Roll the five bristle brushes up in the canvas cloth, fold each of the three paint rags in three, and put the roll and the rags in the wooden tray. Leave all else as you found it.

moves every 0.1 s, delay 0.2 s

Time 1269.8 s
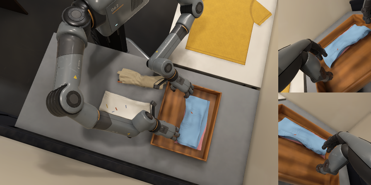C578 R540762260515599501591486460050t517513624i527580625m506580625r484580621e443661276 L554763305509599488409513540050t517486623i527420625m506420625r484420621e566726404

hold
R500499500 L500499500
R499494500e501493500 L499494500e500495500
R499487500e501485500 L499486500e500487500
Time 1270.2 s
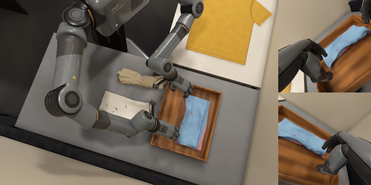C578 R539762260516599501590485459050t517513624i527580625m506580625r484580621e442660276 L554763306509599488410514541050t517486623i527420625m506420625r484420621e566726404

R500480500e501480500 L500480500e500481500
R500478501e500479500 L500478501e500479500
R500480501e500480500 L500480501e500479500
R500487500e501486500 L500487500e500484500
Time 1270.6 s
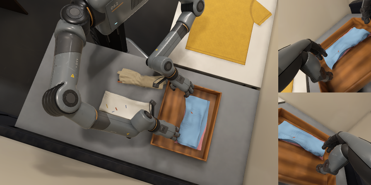C578 R539758260517599501590485459050t517513624i527580625m506580625r484580621e442655276 L554758305509599488410514541050t517486623i527420625m506420625r484420621e566721404

Re499494500
R500500500
hold
hold
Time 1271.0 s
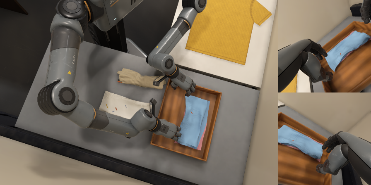C578 R539750260516599501590485459050t517514624i527580625m506580625r484580621e443649276 L554751306510599488410514541050t517486623i527420625m506420625r484420621e566715404

L500499501
B500500499
B499500494
R500500500 B498500485
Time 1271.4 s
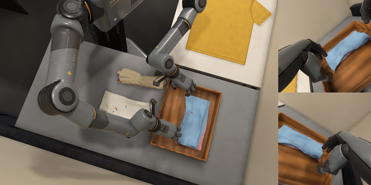C578 R539750260516599501590485459050t517513624i527580625m506580625r484580621e443649276 L554751306509599488410514541050t517486623i527420625m506420625r484420621e566715404

B497500474
R498499500 L498499500 B496500465
L498499499 B494500457
R498500500 B493500450
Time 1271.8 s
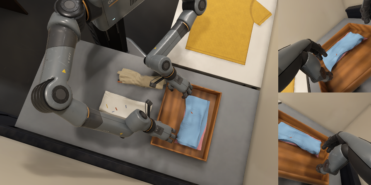C578 R533750258516599500589486456050t517514624i527580625m506580625r484580621e437649278 L550752303509599488412513545050t517486623i527420625m506420625r484420621e565715400

B493500443
R499499500 B492501437
L499500500 B491501431
B490501426
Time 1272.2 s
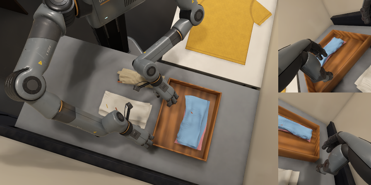C578 R505750251516599497580485441050t517514624i527580625m506580625r484580621e417649286 L529751293507599486421514559050t517486623i527420625m506420625r484420621e562715388

R498499501 B490501423
B490501421
B490501420
R501500500 B489501419
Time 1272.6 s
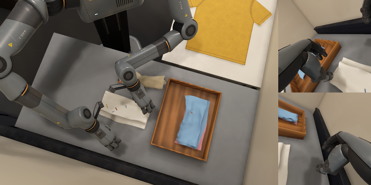C578 R467750250515599494564485425050t517513624i527580625m506580625r484580621e389649303 L499751285504599485436514576050t517486623i527420625m506420625r484420621e554715371

B489501420
B490501422
B490501425
B491501430
